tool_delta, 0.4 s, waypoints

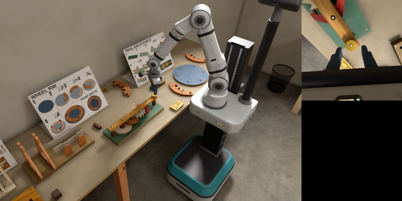R 23 991 1187, 0 100 0, -31 0 95, 43. Base. Camera 1113, 0 67 74, 100 0 0

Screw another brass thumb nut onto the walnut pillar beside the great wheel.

R500500500500500499500 B517500500
